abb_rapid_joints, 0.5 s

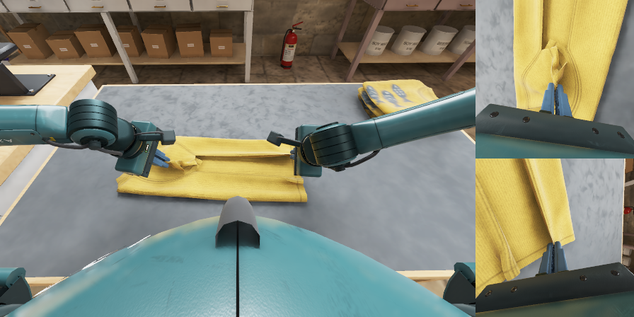R joints 105 41 -127 130 -138 66 18, 438 -156 873, 58 1 -82, 82 -5 57, 2. L joints 100 61 -115 130 -114 59 -25, 407 192 881, 34 -17 -93, -91 17 -37, 4. Torso joints 360. Base. Head 0 52. Camera 105 0 1281, 62 0 -79, 0 -100 0
T_ROB_R: MoveAbsJ [104.8,41.0,-126.9,130.4,-138.2,66.3,18.5], vmax, fine, tool0;
T_ROB_R: g_MoveTo 2.2;
T_ROB_L: MoveAbsJ [100.1,60.6,-114.9,130.4,-114.4,59.3,-25.2], vmax, fine, tool0;
T_ROB_L: g_MoveTo 4.4;
Set_torso [359.8];
Set_base [0.0,0.0,0.0];
Set_head [0.0,51.9];

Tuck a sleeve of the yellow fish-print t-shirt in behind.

T_ROB_R: MoveAbsJ [104.5,41.1,-127.0,131.1,-138.8,66.9,19.1], vmax, fine, tool0;
T_ROB_R: g_MoveTo 0.0;
T_ROB_L: MoveAbsJ [99.7,61.6,-115.1,132.6,-117.0,60.0,-23.4], vmax, fine, tool0;
T_ROB_L: g_MoveTo 0.0;
